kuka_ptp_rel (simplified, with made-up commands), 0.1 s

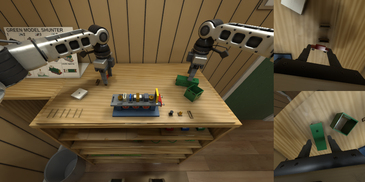R joints 96 40 -97 69 95 -89 -41, 553 -276 81, 0 -1 -100, -94 34 0, 54. L joints 89 25 -88 68 87 -92 123, 553 154 62, 1 3 -100, 98 -18 0, 55. Torso joints 399. Base. Head 0 45. Camera 122 0 394, 71 0 -71, 0 -100 0

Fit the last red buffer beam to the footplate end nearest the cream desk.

R: PTP_REL {A1 -0.05, A2 -0.03, A3 -0.01, A4 -0.05, A5 -0.02, A6 0.04, A7 -0.02}
L: PTP_REL {A1 0.07, A2 1.40, A3 0.75, A4 3.56, A5 0.14, A6 -0.49, A7 -8.59}
L: GRIP(50.1)
